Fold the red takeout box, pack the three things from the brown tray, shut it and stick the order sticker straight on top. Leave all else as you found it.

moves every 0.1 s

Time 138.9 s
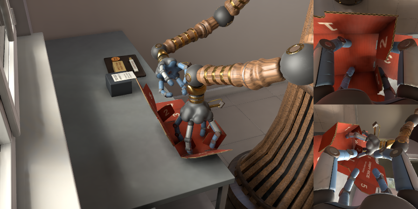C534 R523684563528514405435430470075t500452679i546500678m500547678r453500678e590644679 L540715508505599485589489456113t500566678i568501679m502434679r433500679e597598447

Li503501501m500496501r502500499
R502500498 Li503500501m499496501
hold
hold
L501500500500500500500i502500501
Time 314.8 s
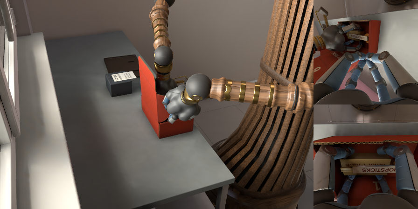C534 R507717562500600500457500410096t500442679i558500679m500558679r442499679e511613662 L520684514479578559585545472010t500516679i514499679m499486678r485501679e638621454

L531500496498498499500t500521499i529500500m501472500r472500500
L519500500t500516500i519501500m501481500r482500500
Ri502501502 Lm501492500
Rr503502500 L500501501500500499500i503501500
Lt500501500r500499500
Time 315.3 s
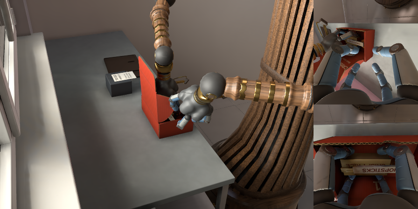C534 R507717562500600500457500410096t500442679i558500679m500558679r442500679e511613662 L528684512478579558586544473063t500541679i541500679m500459679r459501679e646620454

Lt500499500i499500500
hold
R502504501 L500499501m500501500r501500500
R502497500 Lt500499500i499500500r502500500
R502488500
R502478499i501500500r499499500 Lr501500500
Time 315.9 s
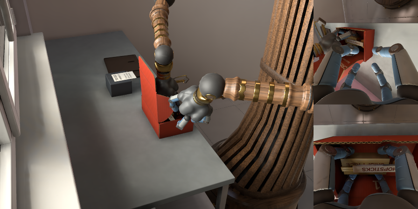C534 R508715562500600500457500410096t500442679i559501680m500558679r444502679e511613662 L528684512478579558586543473060t500540679i540500679m500460679r460500679e646620454

R502474500i499499499
R503476500500499500500e493488499
R503480500i499499499r499499500
R502489500
hold
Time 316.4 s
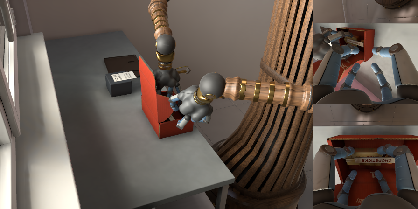C534 R509704561499600500458500409096t500442679i558500679m500558679r443500679e508608663 L528684512478579558586543473060t500540679i540500679m500460679r460500679e646620453

R500500501
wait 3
R501500502
hold
hold
R504489505t500501500i498500500m500499500r502500500 L513500507496500499500
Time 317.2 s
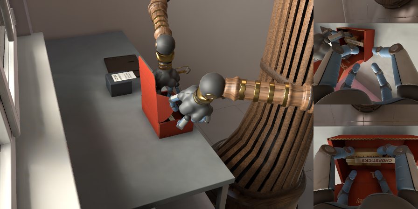C534 R509704562500600500458500409096t500442679i558500679m500558679r443500679e508608663 L528684512478579558586543473060t500540679i540500679m500460679r460500679e646620454

R507477510t500507500i493500500m500493500r507500500 L524501515491500497500t500503500i503500500m500497500r497500500
R507469519497500499500t500512500i488500500m500488500r512500500 L525502528486500495500t500509500i508500500m500492500r491500500
R505468527495500498500t500512500i488500500m500488500r513500500e498486538 L519504539481501493500t500514500i514500500m500487500r486500500
R498478532492500497500t500512500i487500500m500488500r513500500e499482546 L506504542480501492500t500514500i515500500m500485500r485500500e453504506
R491488534491500496500t500512500i487500500m500488500r513500500e506489551 L494503540482500493500e447521521
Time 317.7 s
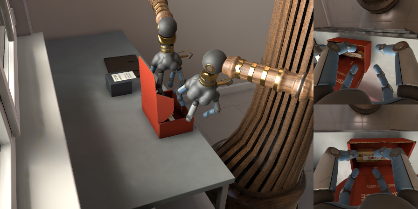C534 R511690572501600492458493410068t500457679i544500679m500545679r457500679e507601680 L538686527487593534589526463086t500554679i552500679m500448679r448500679e638618452

R489493534490500495500t500512500i487500500m500488500r513500500e515499554 L489504538484500494500e442519524
R490493534490500495500t500512500i487500500m500487500r513500500e520502554 L488504537486500494500
R491492534490500496500t500512500i487500500m500487500r513500500e523501552 L487504537487500495500
R489491536488500496500t500512499i486500499m500487499r514500499e527501552 L482506534487500496500
R485491541486500495500t500511500i493500499m500487499r507500499e534502555 L473511527489500496500
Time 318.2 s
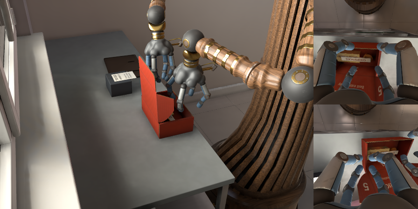C534 R505686590509596472457479412030t500476679i524500680m500526679r477500680e519601711 L530690546497600507591505459096t500557679i558500679m500442679r442500679e605623466

R478492541483500493500t500505500i493500499m500494499r507500499 L465516517492500497500
R467494532479499491500t500503500m500495500 L464520503
R458497518478497491500t500504497i491500496m500493496r509500496 L470524494
R454499502485491495500t500501500i499500500m500499500r501500500 L483527492
R454500490494485499500t500503501i497500501m500497501r503500501 L494528494
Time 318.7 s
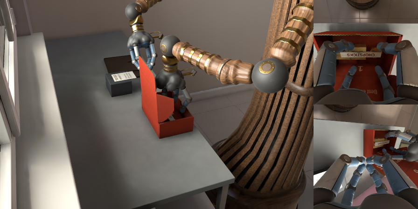C534 R488683604523580444456457421012t500484677i515500677m500515677r486500677e533608724 L514700549501600500591499459096t500557679i558500679m500442679r442500679e589623477

R459501484500481501500e464506446 L498525496e501505505
R464502482504480502500t500505500i496500500m500496500r504500500e466507438 L500522498
R471502484505482503500t500505500i495500500m500494500r506500500e468498443 L501518499
R478501486504486502500t500505500i495500500e471489452 L502517500
R492500486503494498500t500506499i494500499m500494499r506500499e481491465 L502516500
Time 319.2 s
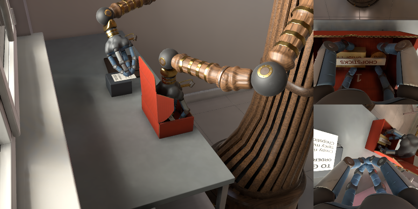C534 R466684597541580456487458410005t500488680i512500680m500513680r488500680e515608696 L513714548500600500591500459096t500557679i558500679m500442679r442500679e590627480

R507500485503502494500t500503498i496500498m500496498r505500498 L501515500
R514500484504505492500t500506497i492500496m500491496r509500496 L501509499
R515501483504506491500 L502506499
R513502483504506491500
R511502485504505492500t500506497r509500495
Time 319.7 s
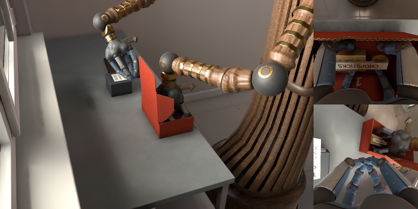C534 R472684588550576458474467409003t500489680i511500680m500512681r489500681e513609687 L513717548500600500591500459095t500557679i558500679m500442678r442500678e591628481

R508501491503503495500 Lt500501500
Rr508500495 Lr500499501
Lm500500501
Rm500493496 Li499500501
Rr508501496 Lt500501501r499499502
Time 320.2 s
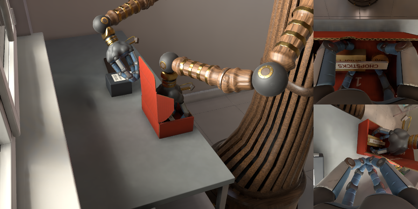C534 R474685586552575458470470409003t500489680i511500680m500511680r489500680e512610685 L513717548500600501591501459095t500558679i558500679m500442679r443500678e591628481

Rt500505497m501493496
R501499498i493500496r507501496
Li498500500
R501499498t500505497
Ri493501496 Lm499500500r498499501
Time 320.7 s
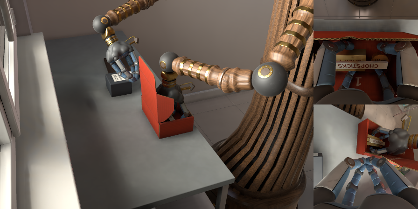C534 R474685585552575458470470409003t500489680i511500680m500512680r489501680e512610684 L513717548500600500591500459095t500557679i558500679m500442679r443500679e591628481

Rm501493496
R500499500i494501496
R505499500500500501500t500504497 Lr498498501
R515499501499501502500m501493496e505503514 Lt500502500
R523499502498503505500i494500497r506501496
R526499503496505509500
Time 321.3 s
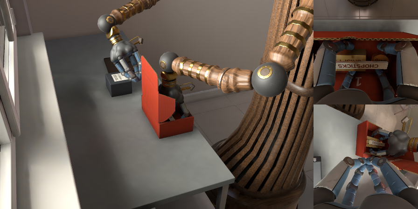C534 R479685586548576456469468410003t500489679i512500679m500512680r489501680e516611692 L513717548500600500591500459096t500558679i558500679m500443679r443500679e591628481

R527499501495509511500m500494496 Li497500501m499499501r497498501
R526499498494514509500
R524499493493519506500r506501497e537522533
R522499489493524502500 Lt500500499m500499500
R519499485492527499500t500504498
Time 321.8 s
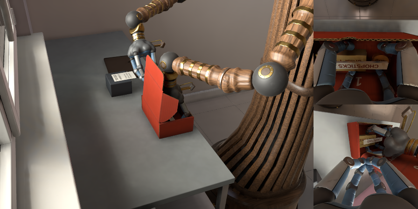C534 R490684584523577440453454424003t500489679i511501679m500512679r489501680e536623713 L513717548499600500591501459097t500559679i557500679m499443679r442500679e591628481

R515500482491529499500i495500497 Lt500499500
R511500479491529499500 Lr498498501
R506500475491528500500 Li499500500
R503501475492525501500i495500497m501495497 Lr499497501
R502501480493519501500m501495497 Lm501499500
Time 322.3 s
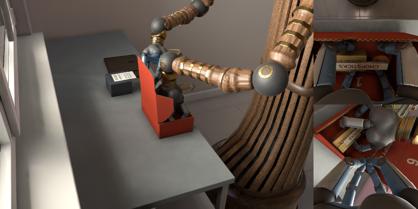C534 R494684572483564425422445471003t500489679i511500679m500512679r489501680e563644711 L513717548500600500591501459096t500558679i557500679m499442679r441500679e591628481

R500501489496510501500t500503497r505500496 Lr500497501
R499501501502498501500t500503498r505500497
R499502512506487500500 Li500501501
R498501519508479499500i495501497
R495500522509475499500t500501500i498501500m501499500r501500500
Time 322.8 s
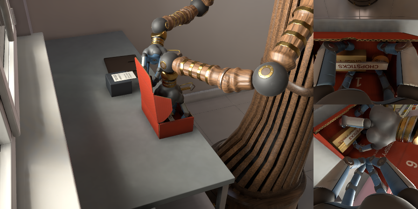C534 R494684574489566426425446462004t500489679i511500679m500512679r489500679e557639714 L513717548500600500591500459096t500558679i557500679m500442679r442500679e591628481

R491499522509473499500t500502500r502500500 Lm501500500
R488499521508472500500m501498500
R485498519507471501500t500503499i497500499m501497499 Li500500501
R490498520507476501500t500500498i498500498m501499498r501500498 Lr500497501
R506498525505489500500t500502497i495500496m501496496r504500496
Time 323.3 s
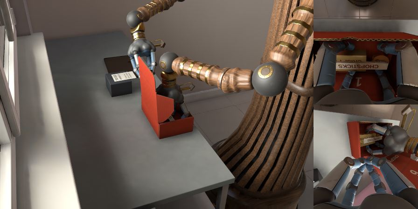C534 R489684586523577440454454424005t500488680i512501680m500513680r488501680e533620713 L513717548500600500591500459096t500558679i557500679m500442679r442500679e591628481

R518499528503500500500 Li500500501
R521500524502503501500t500503498
R516500515502503501500 Lm499500500
R507500505
Li501501501
